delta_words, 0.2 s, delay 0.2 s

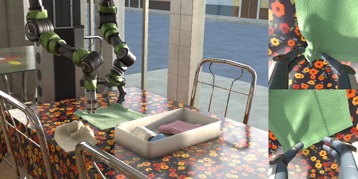R -191 550 1704, 0 100 0, 23 0 -97, 51, tips 0 -35 145, 12 34 146, -12 33 146. L -93 583 1896, 0 100 1, -83 1 -56, 44, tips 0 31 145, 12 -30 147, -12 -30 147. Base. Camera 1391, 0 26 97, 100 -2 0

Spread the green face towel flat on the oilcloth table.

R right 3 down 2 near 2 ccw 3 open 1t500499500i500500500m500500500 L down 7 tipaway 0 open 1t500500500i500500500m500500500 B500500500
